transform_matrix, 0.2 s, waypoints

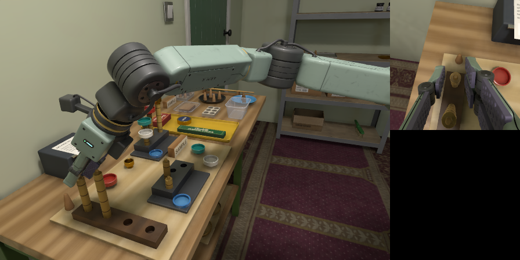R 754 566 121, 57 26 -78, 42 -91 1, 28. Camera 325 726 395, 58 -69 -43, -77 -63 -3
matrix: 0.708 0.424 0.565 0.754 0.335 -0.906 0.259 0.566 0.622 0.006 -0.783 0.121; gripper: 0.028

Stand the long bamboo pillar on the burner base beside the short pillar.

matrix: 0.708 0.423 0.565 0.753 0.335 -0.906 0.259 0.565 0.622 0.005 -0.783 0.102
